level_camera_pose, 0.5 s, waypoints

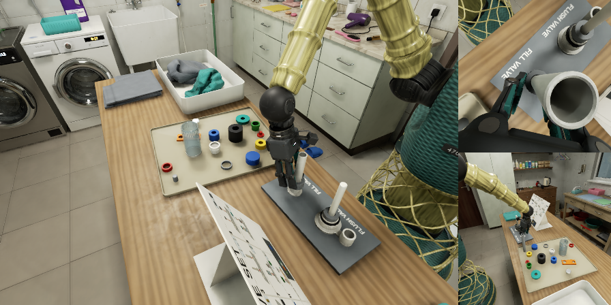R 164 545 489, 25 95 -17, -55 -1 -84, 41. Camera 612, -2 67 74, 100 3 0
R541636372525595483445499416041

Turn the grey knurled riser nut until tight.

R545636374498595469400500506031
